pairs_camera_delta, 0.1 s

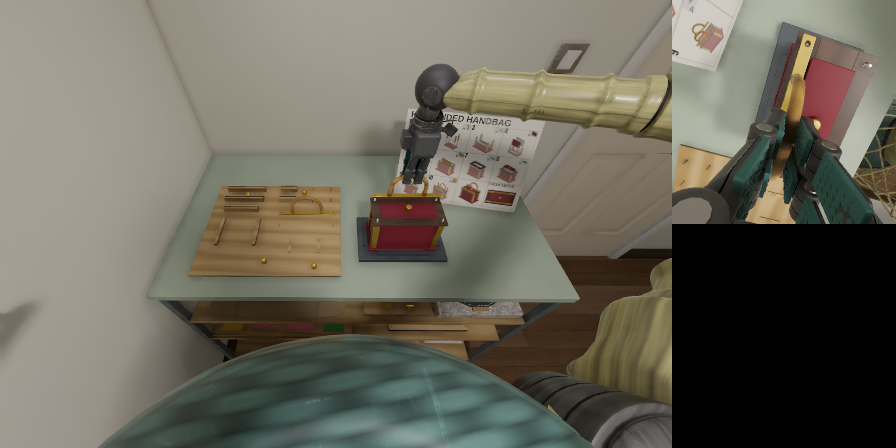R 204 -129 736, 0 63 77, 1 77 -63, 11. Base. Head -10 51. Camera 727, 0 -63 -78

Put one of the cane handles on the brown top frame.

position x=+1 y=+1 z=+1 grip=-11 | base forward=+0 left=+0 turn_left=+0.0
